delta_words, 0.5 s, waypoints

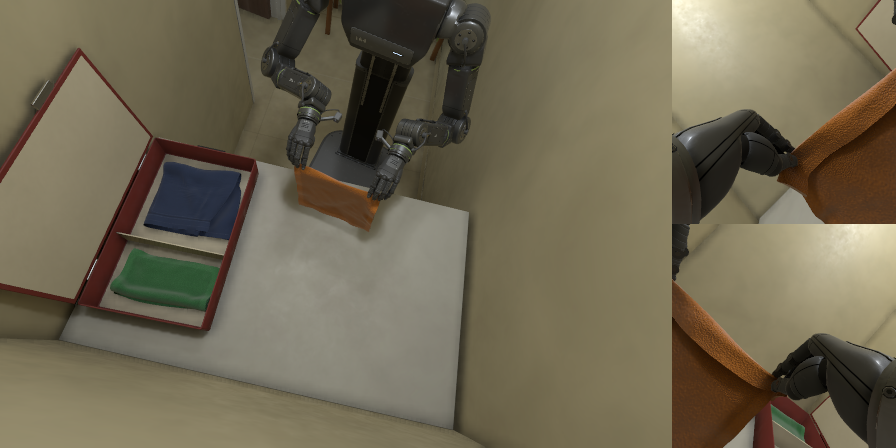R -12 817 481, -15 75 -64, -16 -66 -73, 0, tips 13 32 105, 19 45 106, 2 44 106, -11 38 102, -23 40 92. L 183 816 398, -32 75 -58, 36 66 66, 0, tips 14 -33 105, 18 -45 106, 3 -44 106, -11 -38 102, -23 -40 91. Base. Camera 1097, 9 93 35, 99 -10 0

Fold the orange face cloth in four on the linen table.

R left 1 down 4 away 1 tipaway 1t505537477i496476487m503487493r500500500l500500500 L left 1 down 4 away 1 tipaway 1 tipright 1t504464478i497524487m501511493 B500500500
